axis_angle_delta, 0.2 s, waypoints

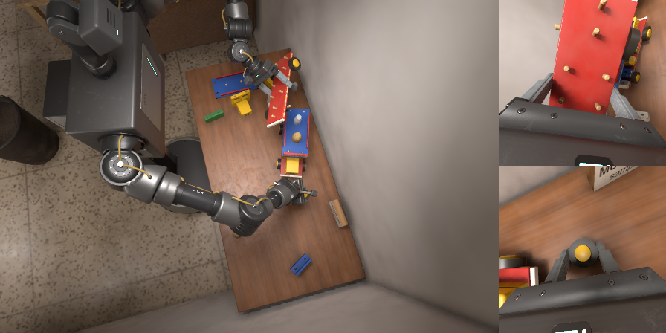R 668 -290 22, 48 0 -87, 0 -100 0, 51. L 560 84 326, 72 -48 -50, -51 12 -85, 100. Camera 402 -460 1310, 2 24 -97, 100 -7 0

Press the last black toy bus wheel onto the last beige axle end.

right position: -0.1 0.8 5.3; rotation: 0.03 -0.77 -0.64 0.1; gripper: 4.1
left position: -0.1 0.0 0.1; rotation: -0.14 -0.99 -0.05 0.1; gripper: 9.0
